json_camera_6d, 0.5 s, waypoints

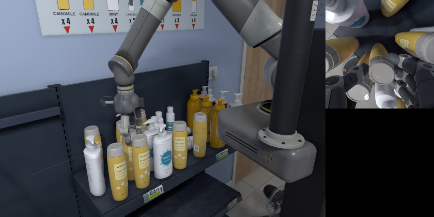R -131 102 913, 3 93 37, 8 -37 93, 54, tips 0 -36 175, 30 25 176, 0 42 179, -30 28 177. Base. Camera 601, -3 -94 -33
{"arm": {"position": [-0.131, 0.102, 0.913], "rotation": [-0.996, -0.004, 0.088, 0.083, -0.369, 0.926], "gripper": 0.054, "thumb": [0.000, -0.036, 0.175], "index": [0.030, 0.025, 0.176], "middle": [0.000, 0.042, 0.179], "ring": [-0.030, 0.028, 0.177]}, "base": [0.000, 0.000, 0.000]}

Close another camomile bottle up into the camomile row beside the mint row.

{"arm": {"position": [-0.131, 0.103, 0.915], "rotation": [-0.996, -0.003, 0.089, 0.083, -0.369, 0.926], "gripper": 0.069, "thumb": [0.000, -0.047, 0.176], "index": [0.030, 0.043, 0.178], "middle": [0.000, 0.044, 0.178], "ring": [-0.030, 0.044, 0.178]}, "base": [0.000, 0.000, 0.000]}
